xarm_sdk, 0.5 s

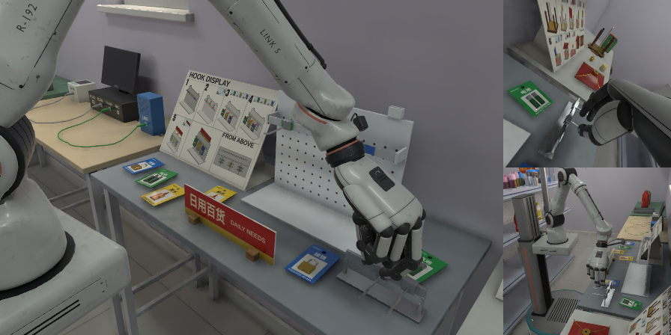R 475 -414 102, 1 1 -100, -13 -99 -1, 16, tips 21 48 177, 34 85 178, 9 85 178, -14 57 93, -30 56 85. Base. Camera -104 -550 542, 73 53 -43, 59 -81 1
arm.set_servo_cartesian([474.7, -413.6, 102.5, -179.5, -0.5, -7.3])
arm.set_gripper_position(98)
arm.move_thumb(20.9, 48.1, 176.6)
arm.move_index(33.6, 85.1, 178.4)
arm.move_middle(8.6, 85.2, 177.9)
arm.move_ring(-13.8, 56.8, 93.3)
arm.move_little(-30.1, 55.7, 84.5)
base.move(0.0, 0.0, 0.0)

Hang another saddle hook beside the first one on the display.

arm.set_servo_cartesian([475.6, -414.5, 92.5, -180.2, -0.6, -7.5])
arm.set_gripper_position(99)
arm.move_thumb(20.9, 48.0, 176.7)
arm.move_index(33.6, 84.7, 178.4)
arm.move_ring(-13.8, 56.8, 93.4)
arm.move_little(-29.7, 55.7, 84.6)
